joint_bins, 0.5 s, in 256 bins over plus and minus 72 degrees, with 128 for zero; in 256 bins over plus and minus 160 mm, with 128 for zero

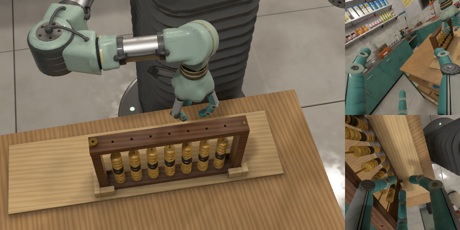R joints 93 38 -87 115 -125 114 102, 446 -153 1008, 2 -1 -100, -47 88 -2, 35, tips 0 -25 147, 22 13 147, -22 12 147. L joints 16 35 35 118 -110 95 -149, 463 328 1140, 67 -74 -7, -74 -67 -4, 142, tips 0 82 147, 71 -41 147, -71 -41 147. Torso joints 383. Camera 1042 -401 2013, -50 17 -85, 31 95 0

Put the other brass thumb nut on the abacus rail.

112 108 121 113 114 117 135 62 128 128 128 128 128 128 128 128 128 128 128 128 128 128 128 128 255 128 128 128 128 128 128 128 128 128 128
